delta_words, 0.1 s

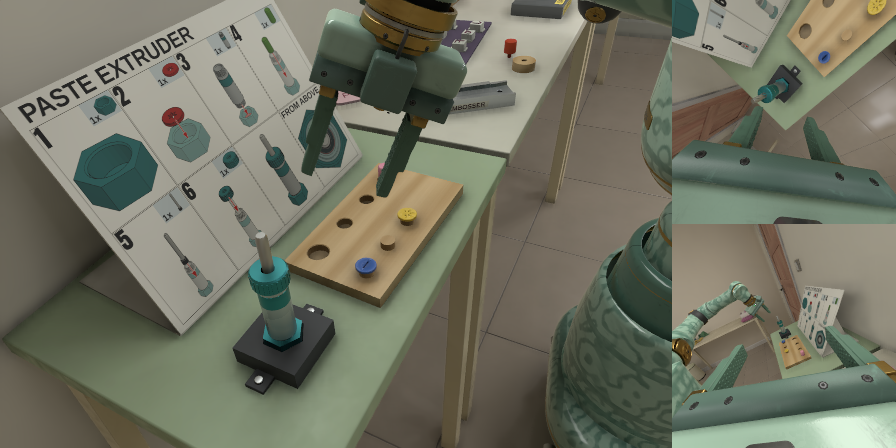R 249 151 926, -66 7 -75, -73 16 66, 110. L -14 262 395, -39 92 -8, 92 38 -8, 58. Base. Camera 478, -6 63 77, 100 9 0

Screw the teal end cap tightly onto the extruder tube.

done
